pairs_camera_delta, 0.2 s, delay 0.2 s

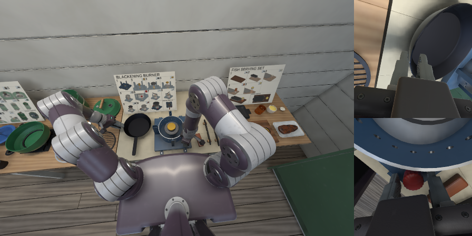R 66 159 781, -1 52 86, 41 -78 47, 47. L -396 57 829, 46 36 81, 85 -43 -29, 19. Base. Camera 805, 0 -52 -86

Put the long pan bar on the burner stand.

R: position x=+15 y=-27 z=-25 rotation rx=+0.0 ry=+2.4 rz=+4.0 | L: position x=+0 y=+0 z=+0 | base forward=+0 left=+0 turn_left=+0.0
